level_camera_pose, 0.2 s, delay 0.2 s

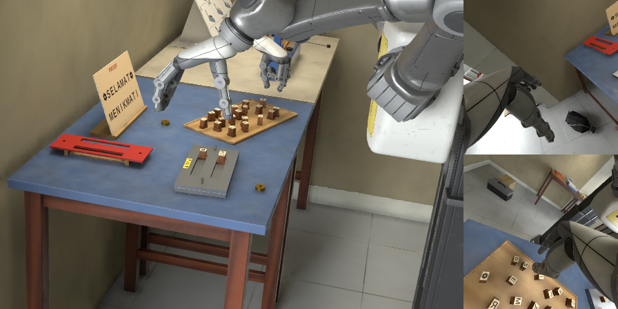R 185 703 2160, 0 100 0, 88 0 -48, 12, tips 15 31 134, 16 71 136, 6 47 80, -11 44 71. L -23 482 1317, 0 100 0, 98 0 -21, 104, tips 9 10 133, 25 -112 135, 6 -113 135, -11 -113 131. Base. Camera 815, 3 40 92, 100 -9 0
R546676790500600500588500452012t500500500i500500500m500500500r500500500 L494620579500600500598500479104t500500500i500500500m500500500r500500500 B500500500

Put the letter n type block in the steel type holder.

R546678790
